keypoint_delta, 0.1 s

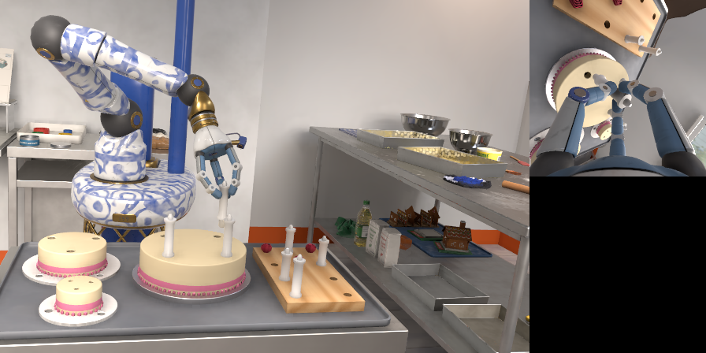R -57 297 1177, 39 80 -45, 7 -52 -85, 13, tips 0 -11 146, 9 5 147, -20 11 147. Base. Camera 480, 2 21 98, 100 -9 0

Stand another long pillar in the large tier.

R494511503500494491498507513t500504498i495502498m513492494 B500500500
